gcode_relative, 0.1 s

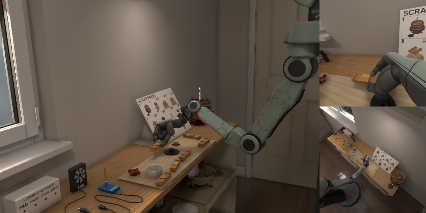R 645 304 870, -20 63 -75, 95 30 0, 10, tips 19 35 148, 21 74 150, 8 53 77, -14 50 69. Camera -533 1279 1408, 75 -63 -22, -65 -76 -4

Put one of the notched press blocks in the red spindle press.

G91 G1 X9.1 Y-20.6 Z6.9 A-0.1 B-0.1 C-3.5 S0.0
M100 (ring) 0.0 1.9 -0.5
